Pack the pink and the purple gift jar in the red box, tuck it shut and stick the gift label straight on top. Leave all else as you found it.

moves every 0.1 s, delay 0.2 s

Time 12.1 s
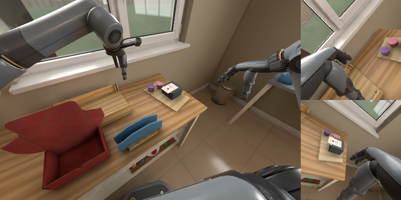C545 R586565337500600499477501597096t517487622i529606624m506607625r482607621e619583259 L467563368499600500523500403096t517513622i529394623m506393625r482393621e403532288

hold
L500498496
L501494490
L502487480
L503480470
L504474461
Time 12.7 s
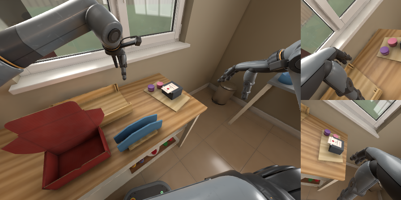C545 R586565337500600499477501597096t517487622i529606624m506607625r482607621e619583259 L467561364499600500523500403096t517513622i529394623m506393625r482393621e402530286

L504471456
L504470454
L505470453
L505471455
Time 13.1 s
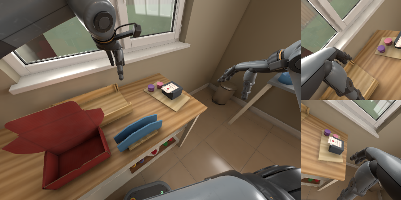C545 R586565337500600499477501597096t517487622i529606624m506607625r482607621e619583259 L469547343500600501523501403096t517513622i529394623m506393625r482393621e398525280

L504473459
L503479467e498482487
L502486478e499483488
L501492488
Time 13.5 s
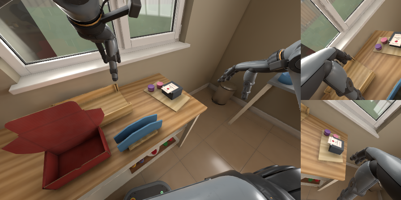C545 R586565337500600499477501597096t517487622i529606624m506607625r482607621e619583259 L471537328499600501523501403096t517513622i529394623m506393625r482393621e396518275

hold
hold
hold
hold
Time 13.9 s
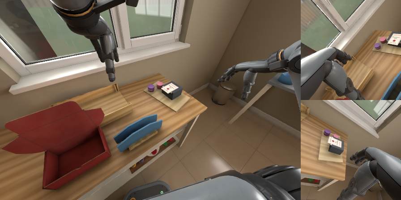C545 R586565337500600499477501597096t517487622i529606624m506607625r482607621e619583259 L471536326500600500523500403096t517513622i529394623m506393625r482393621e396515273

L501500499
L502501498499500498500
L504502497499499495500
L505502496498498491500
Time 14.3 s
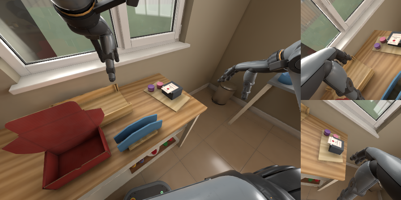C545 R586565337500600499477501597096t517487622i529606624m506607625r482607621e619583259 L472536325501600499523499403096t517513622i529394623m506393625r482393621e395516273

L508502493496498487500
L510502490495497483500
L512502488494495479500
L513500485492494476500
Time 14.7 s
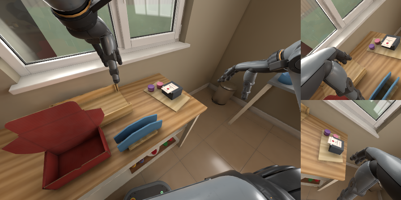C545 R586565337500600499477501597096t517487622i529606624m506607625r482607621e619583259 L476537322523597494526488404096t517513622i529394623m506393625r482393621e393519272

L514497483489493473500
L515492481487491470500
L514488479484489468500
L512483478480487466500
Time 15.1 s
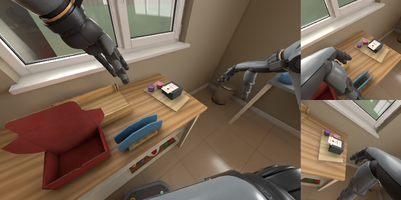C545 R586565337500600499477501597096t517487622i529606624m506607625r482607621e619583259 L483535315556581486527465410096t517513622i529394623m506393625r482393621e387527269

L509477478476485464500
L506472478473484463500
L502468480469483462500
L497464483464482462500
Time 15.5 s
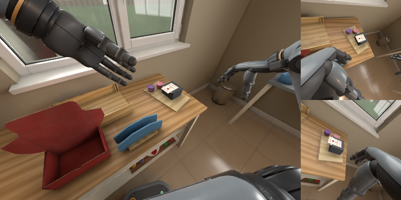C545 R586565337500600499477501597096t517487622i529606624m506607625r482607621e619583259 L489522304595528484512422438096t517513622i529394623m506393625r482393621e380536262

L492462486460482462500
L487462490456483463500
L483464495452484463500e488514466
L480468499449486463500e491511465
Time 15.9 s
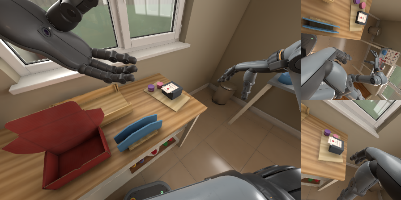C545 R586565337500600499477501597096t517487622i529606624m506607625r482607621e619583259 L484504300595470512471405493096t517513622i529394623m506393625r482393621e375544250

L478472504445487463500e494508466
L478479509442488464500e496505468
L479487514440490464500e498500468
L480494518439492464500e499497470
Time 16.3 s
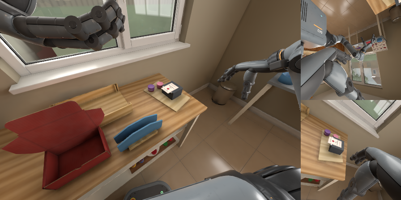C545 R586565337500600499477501597096t517487622i529606624m506607625r482607621e619583259 L475493303570456557429444543096t517513622i529394623m506393625r482393621e372546235

L479500521440492463500e500498473
L477503524444491462500e501499477
L470505528450489461500e501503480
L458508531457486461500e501511482
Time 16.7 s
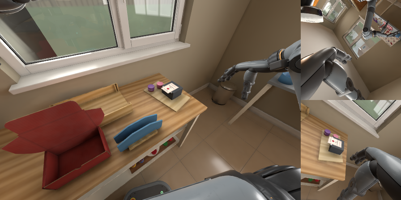C545 R586565337500600499477501597096t517487622i529606624m506607625r482607621e619583259 L465493313545492589417533545096t517513622i529394623m506393625r482393621e372544223

L443513531464481464500
L430521526470476471500e500530482
L419528518475473477500e503536478
L416539507476474484500e506539474
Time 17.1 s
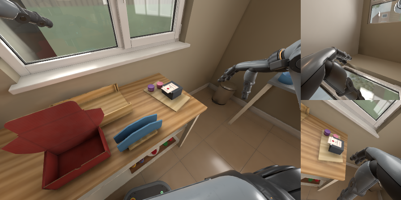C545 R586565337500600499477501597096t517487622i529606624m506607625r482607621e619583259 L441499326525526593445583492096t517513622i529394623m506393625r482393621e372551215

L418547495476476489500e510536473
L424554483475478492500
L431559472474481494500
L441559462474485496500
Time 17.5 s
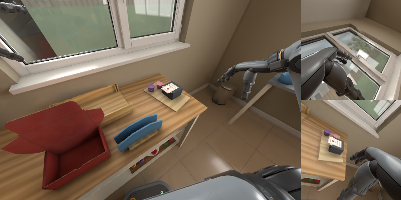C545 R586565337500600499477501597096t517487622i529606624m506607625r482607621e619583259 L406521324503556583474580447096t517513622i529394623m506393625r482393621e376567203

L452558454474489498500e521518465
L462554448474492498500e522512465
L470549444476494498500e525509464
L477543443478495498500e526506466
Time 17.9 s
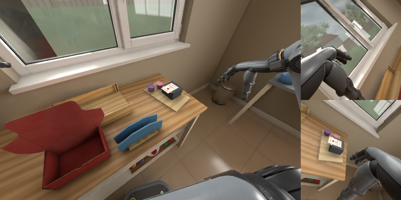C545 R586565337500600499477501597096t517487622i529606624m506607625r482607621e619583259 L383550301495585552491552415096t517513622i529394623m506393625r482393621e386576188

L483537445479497498500e524503470
L488530448482498498500e523501474
L492525452484499498500e521499477
L495520458486499499500e519497480
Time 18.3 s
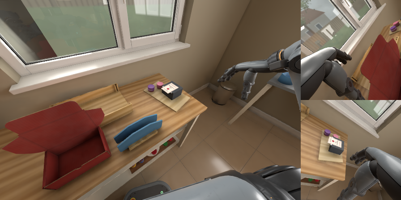C545 R586565337500600499477501597096t517487622i529606624m506607625r482607621e619583259 L378564280497596529496529404096t517513622i529394623m506393625r482393621e397578175

L497515464489499499500e517496484
L498510471491500499500e514497486
L499507478493500499500e510497490
L499505485495500499500e506497494
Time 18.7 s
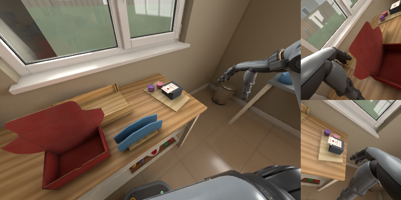C545 R586565337500600499477501597096t517487622i529606624m506607625r482607621e619583259 L377571263499599513498513401096t517513622i529394623m506393625r482393621e404577167

L500503492
hold
hold
R495502505500499500500e504492496
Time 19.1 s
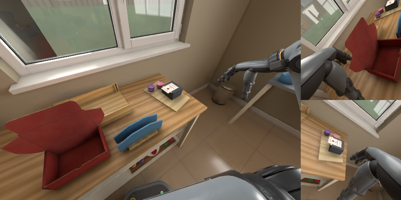C545 R586565337500600499477501597096t517487622i529606624m506607625r482607621e619583259 L377572259500600509498509400096t517513622i529394623m506393625r482393621e406577166

R488505512500497500500e507485495
R478510521501495500500e506483503
R469515530501494501500
R462518537501492501500
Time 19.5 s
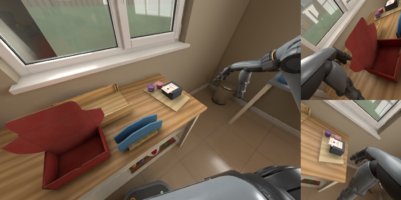C545 R581567342500600500474500596096t517487622i529606623m506607625r482607621e621578259 L377573259500600509498509400096t517513622i529394623m506393625r482393621e406577166

R459520540501491501500e499484528
R458520541502491501500e496484532
R457520542502491501500e493482536
R457520542502491501500e489484539
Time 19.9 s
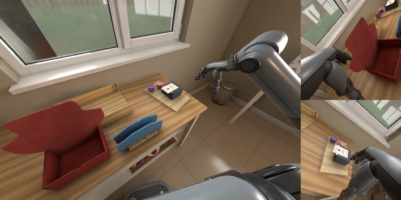C545 R564576358499600500462500592096t517487622i529606623m506607625r482607621e621569271 L377573259500600509498509400096t517513622i529394623m506393625r482393621e406577166

R457520542502491501500e484494541
R457520543503491502500e476507544
R457520543503491502500e470517543
R457520542502491501500
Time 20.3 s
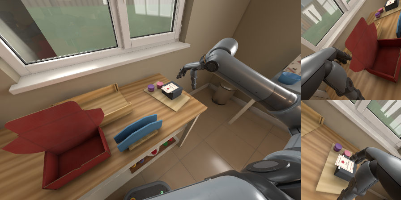C545 R543586378498600502448498586096t517487622i529606623m506607625r482607621e614566289 L377572259500600509498509400096t517513622i529394623m506393625r482393621e406577166

R456520542502491501500
R456520542502491501500
R456521542502490501500
R456520542502490501500
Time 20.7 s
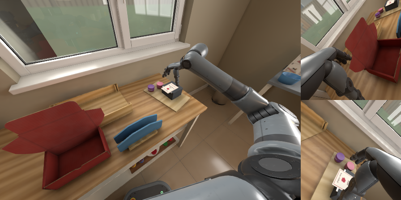C545 R525595396497600502438496578096t517487622i529606623m506607625r482607621e597573306 L377573259500600509498509400096t517513622i529394623m506393625r482393621e406577166

R456520542503491501500
R459518538503492501500
R464516532502493501500
R474511523502495501500
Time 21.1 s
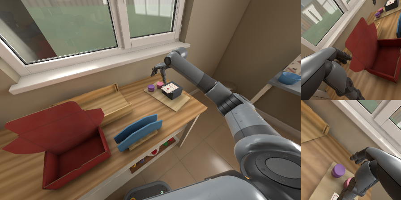C545 R510602411496600504429494570096t517487622i529606623m506607625r482607621e576573319 L377573259500600509498509400096t517513622i529394623m506393625r482393621e406577165

R483507515502496500500
R492503507501498500500
hold
hold
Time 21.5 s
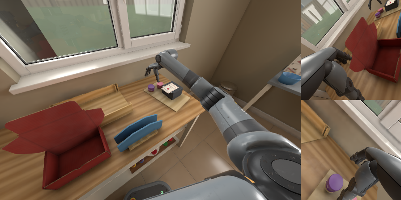C545 R502606419495600504425493566096t517487622i529606623m506607625r482607621e564571323 L377573259500600509498509400096t517513622i529394623m506393625r482393621e407577165

hold
R500504500t500502501i500498501m500497500r500497500
R500511500t500504501i500496501m500495500r500495500
R500520499m500495500
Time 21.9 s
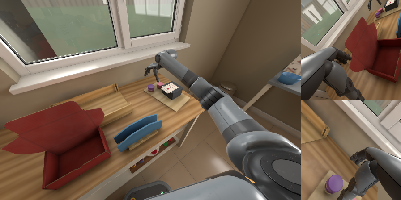C545 R502606419495600505425493566096t517488622i529606624m506607625r482606621e564571323 L377573259500600509498509400096t517513622i529394623m506393625r482393621e406577166

R500527499t500503501i500495501m500495500r500495500
R500531499t500508501i499494500m500495500r500495500
R500533499m500495500r500495500
R500531499t500506500i500496500m500495500r500495500
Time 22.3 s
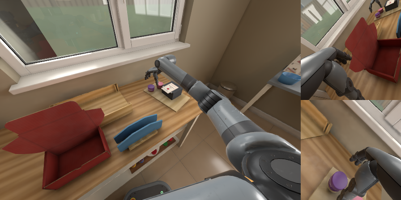C545 R502619418495600505425493566087t517495624i528597625m506599625r483599621e563575322 L377573259500600509498509400096t517513622i529394623m506393625r482393621e406577166

R500526500t500503500i500495500m500495500r500495500
R500521500t500503500i500495500m500495500r500495500
R500515500t500504500i500495500m500495500r500495500
R500509500i500495500m500495500r500495500
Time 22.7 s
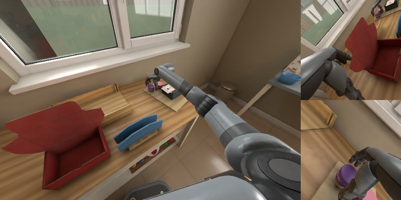C545 R502628418495600505425493566077t517500624i528592625m506594624r483594621e561579320 L377573259500600509498509400096t517513622i529394623m506393625r482393621e406577166

R500504500t500504500i500495500m500495500r500495500
Rt499504500i500495500m500495500r500495500
Ri500495500m500495500r500495500
Rt500504500i500495500m500495500r500495500
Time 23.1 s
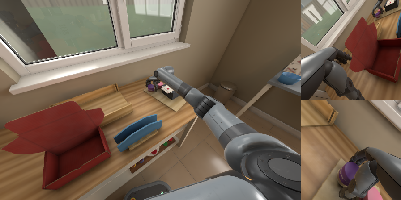C545 R502631418495600505425493566067t517504624i527587625m506588625r484588621e560580320 L377573259500600509498509400096t517513622i529394623m506393625r482393621e406577166

Rt500503500i500495500m500495500r500495500
Rt500503500i500495500m500495500r500495500
Rt500504500i500495500m500495500r500495500
Rt500504500i500495500m500495500r500495500
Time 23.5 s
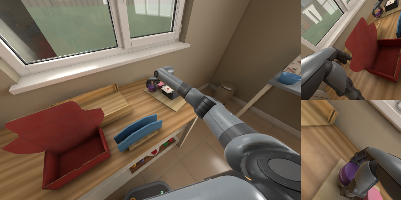C545 R502631418495600505425493566057t517508624i527581625m506581625r484581621e560580320 L377573259500600509498509400096t517513622i529394623m506393625r482393621e406577166

Rt500504500i500495500m500495500r500495500
Rt500499500i500500499m500495500r500495500
Rt500503500i500498500m500499500r500495500
Rt501511499i500495499m500499499
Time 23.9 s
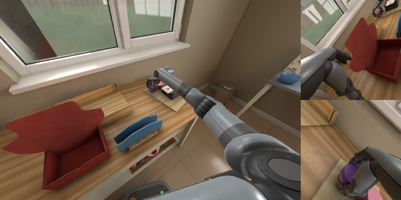C545 R502631418495600505425493566052t517509624i526578624m506577625r485575621e560580320 L377573259500600509498509400096t517513622i529394623m506393625r482393621e406577166

Rt501519498i499491499m500497499
Rt501520498i499490499m500496499
Rt501520498i499488499m500493499r500498500
R500499500i499487498m500492498
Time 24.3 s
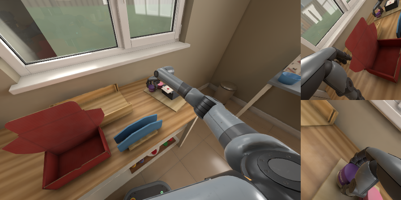C545 R502631418495600505425493566049t516512624i526577625m506578625r485572621e560580320 L377573259500600509498509400096t517513622i529394623m506393625r482393621e406577166

R500497500
R500493500t503519497
R500486500
R500480499
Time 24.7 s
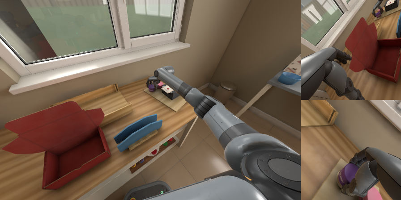C545 R502629418495600505425493566049t516512624i526577625m506577624r485571621e560580320 L377573259500600509498509400096t517513622i529394623m506393625r482393621e406577165

R499475499
R500475500
R500480500
R500487500
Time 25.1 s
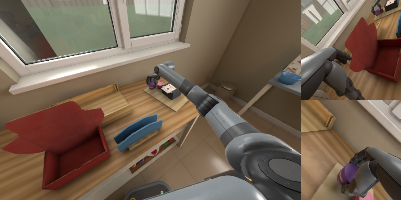C545 R502620418495600505425493566049t516512624i526577625m506577624r485571621e562577321 L377573259500600509498509400096t517513622i529394623m506393625r482393621e406577166

hold
hold
hold
R497498494e507500499
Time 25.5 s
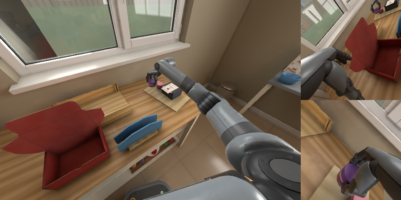C545 R502617418495600505425493566049t516512624i526577625m506577624r485571621e563576321 L377573259500600509498509400096t517513622i529394623m506393625r482393621e406577166

R494497486
R490495475
R485493467
R481492460500501500500
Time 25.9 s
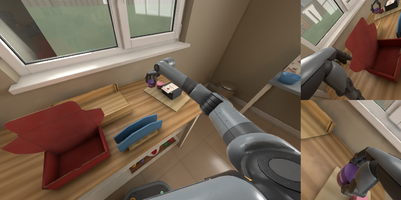C545 R499616412495600505425493566049t516512624i526577625m506577624r485571621e568578320 L377572259500600509498509400096t517513622i529394623m506393625r482393621e406577165

R479492455
R479492453
R479492454
R479492454499500500500
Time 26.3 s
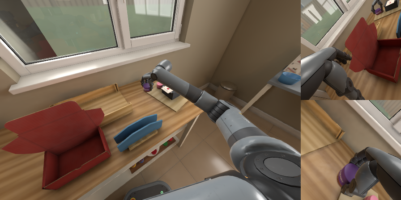C545 R490612391495600506426492567049t516512624i526577625m506577624r485571621e575583315 L377572259500600509498509400096t517513622i529394623m506393625r482393621e406577166

R478492454499501500500
R478492454
R478492454
R479491454
